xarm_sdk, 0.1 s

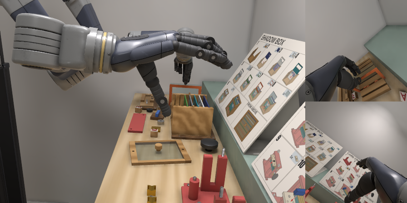R 527 -404 293, 70 12 -71, 70 12 71, 96, tips 15 -12 123, 21 106 124, 4 106 125, -13 107 122, -28 104 102. L 573 316 128, 1 17 -99, -8 -98 -17, 9, tips 15 -35 124, 24 -59 126, 6 -59 125, -10 -40 66, -21 -39 60. Base. Camera 484 -836 406, -4 95 -31, 100 6 3
right.set_servo_cartesian([527.3, -403.5, 293.1, 135.0, -0.1, 100.1])
right.set_gripper_position(850)
right.move_thumb(15.0, -12.1, 123.1)
right.move_index(21.1, 105.7, 124.2)
right.move_middle(4.0, 106.3, 125.3)
right.move_ring(-12.5, 106.7, 121.6)
right.move_little(-28.1, 104.4, 102.2)
left.set_servo_cartesian([572.6, 316.1, 128.0, -170.1, 0.3, -4.6])
left.set_gripper_position(80)
left.move_thumb(14.9, -35.1, 124.2)
left.move_index(24.0, -58.9, 125.8)
left.move_middle(6.2, -59.2, 125.5)
left.move_ring(-10.3, -40.0, 66.0)
left.move_little(-21.4, -38.8, 59.6)
base.move(0.0, 0.0, 0.0)

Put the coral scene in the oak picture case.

right.set_servo_cartesian([527.5, -403.7, 293.0, 135.0, -0.1, 100.1])
right.move_ring(-12.6, 106.7, 121.6)
left.set_servo_cartesian([572.7, 316.6, 125.3, -170.0, -0.2, -4.6])
left.set_gripper_position(78)
left.move_thumb(15.1, -35.4, 124.2)
left.move_index(24.1, -58.2, 125.8)
left.move_middle(6.2, -59.8, 125.5)
left.move_ring(-10.3, -39.9, 66.0)
left.move_little(-21.0, -38.8, 59.6)
base.move(-0.1, 0.0, 0.0)
